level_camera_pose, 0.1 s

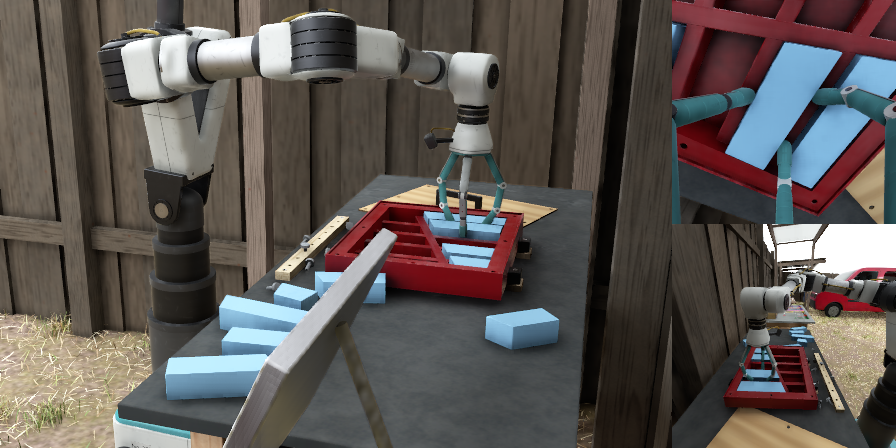R 256 465 1496, 0 100 1, 30 -1 95, 62, tips 0 -39 200, 32 19 199, -32 19 199. Base. Camera 521, 0 30 96, 100 0 0
R564616624500600501530499595062t500500500i500500500m500500500 B500500500

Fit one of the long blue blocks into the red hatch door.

R564616624500600502530498595063t500499500i500501500m499500500
